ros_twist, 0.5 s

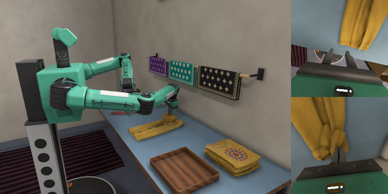R 727 58 80, 2 28 -96, -33 91 26, 3. L 416 18 128, -2 0 -100, 31 -95 0, 40. Base. Camera 278 -1190 637, 20 93 -31, 98 -22 -3

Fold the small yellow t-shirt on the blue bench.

right_twist: {linear: {x: 0.023, y: -0.093, z: 0.005}, angular: {x: 0.62, y: 0.14, z: -0.19}}
right_gripper: {position: 0.001}
left_twist: {linear: {x: 0.000, y: -0.001, z: 0.000}, angular: {x: 0.00, y: 0.00, z: 0.00}}
left_gripper: {position: 0.040}
cmd_vel: {linear: {x: 0.000, y: 0.000}, angular: {z: 0.000}}
